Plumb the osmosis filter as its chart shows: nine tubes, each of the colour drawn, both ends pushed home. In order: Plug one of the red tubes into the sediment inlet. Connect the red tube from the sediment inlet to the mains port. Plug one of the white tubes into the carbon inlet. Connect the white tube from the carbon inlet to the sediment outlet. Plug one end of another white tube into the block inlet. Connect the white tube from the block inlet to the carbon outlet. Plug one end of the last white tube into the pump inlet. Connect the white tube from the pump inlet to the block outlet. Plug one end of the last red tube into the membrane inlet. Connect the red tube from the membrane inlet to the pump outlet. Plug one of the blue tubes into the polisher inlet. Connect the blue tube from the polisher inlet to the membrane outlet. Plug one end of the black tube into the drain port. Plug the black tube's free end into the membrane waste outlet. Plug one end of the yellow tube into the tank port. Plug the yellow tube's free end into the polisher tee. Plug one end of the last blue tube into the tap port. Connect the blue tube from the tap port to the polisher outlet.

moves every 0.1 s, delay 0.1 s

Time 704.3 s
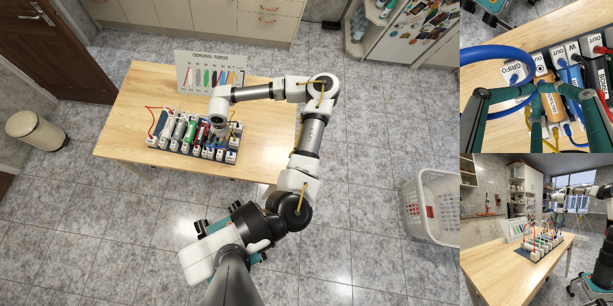C569 R487739354500600500450501587003t500493700i507505701m493504700e571638353

hold
hold
hold
R499500495
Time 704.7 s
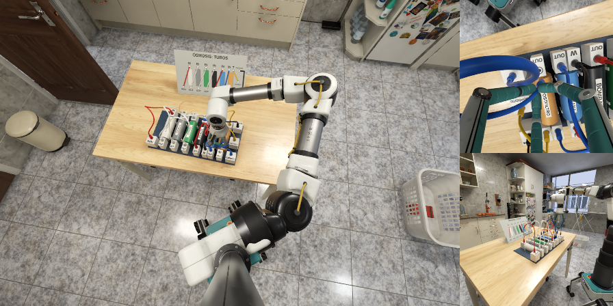C569 R487739354500600499442501582003t500493700i507505701m493504700e570639353

R499502491
R498504487
R498505486
R498505487
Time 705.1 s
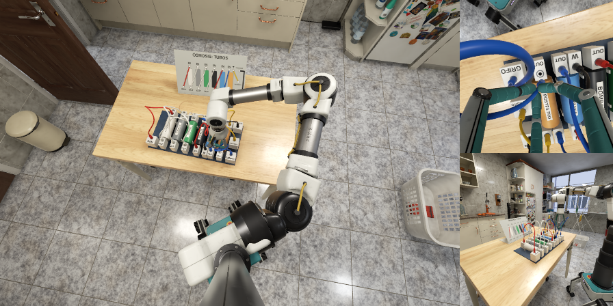C569 R486740351500600499443501582003t500493700i507505701m493504700e570639354

R498504490
R499502493
hold
hold
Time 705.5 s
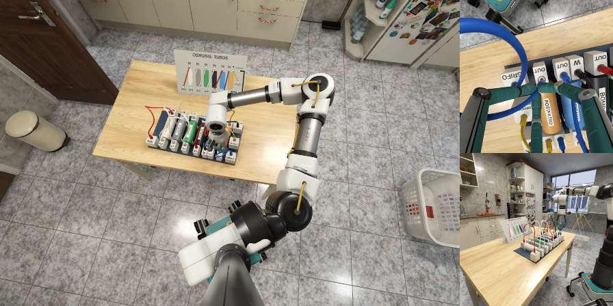C569 R486742349500600500442501582003t500493700i507505701m493504700e569640354

hold
R500501497
R501504497
R501506497
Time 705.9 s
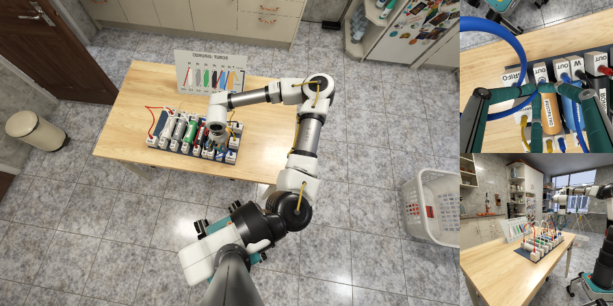C569 R486743348500600499443501582003t500493700i507505701m493504700e569640354

R501507499
R499504502
R497502505
R495499507
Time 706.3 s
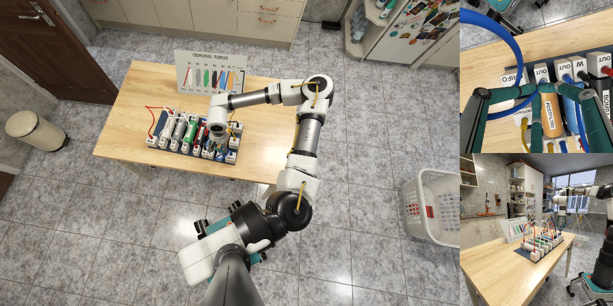C569 R486744348500600499442501582003t500493700i507505701m493504700e569641354

R495499508
R495499508
R496499506
R497499503
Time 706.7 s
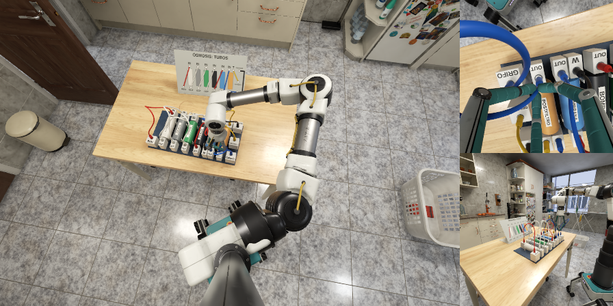C569 R485744352500600499442501582003t500493700i507505701m493504700e568641355

R498499501
hold
hold
Rt500519493i478487489m522487490
R499500499t500516494i482489491m518489492
